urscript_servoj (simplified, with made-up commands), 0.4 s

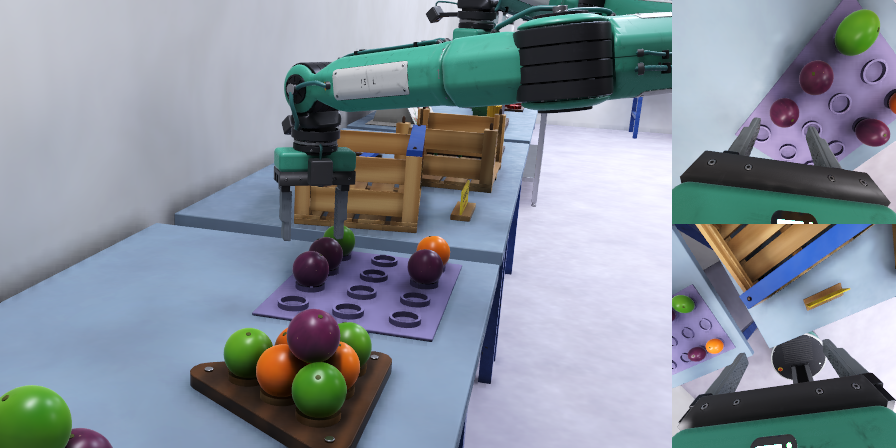R joints 93 10 -82 86 -88 99 -103, 576 52 265, 0 0 -100, 0 -100 0, 110. L joints 83 62 -93 78 89 -81 -30, 636 510 95, -1 0 -100, -72 -69 0, 68. Torso joints 685. Camera 70 1473 415, 46 -85 -27, -87 -49 4
right: servoj([1.6239, 0.1769, -1.4310, 1.5075, -1.5298, 1.7227, -1.8041])
right: rq_move(0)
left: servoj([1.4460, 1.0749, -1.6179, 1.3559, 1.5460, -1.4056, -0.5198])
left: rq_move(98)
set_torso([0.685])

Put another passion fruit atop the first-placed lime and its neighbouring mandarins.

left: servoj([1.4280, 1.0661, -1.6182, 1.3491, 1.5420, -1.3857, -0.5175])
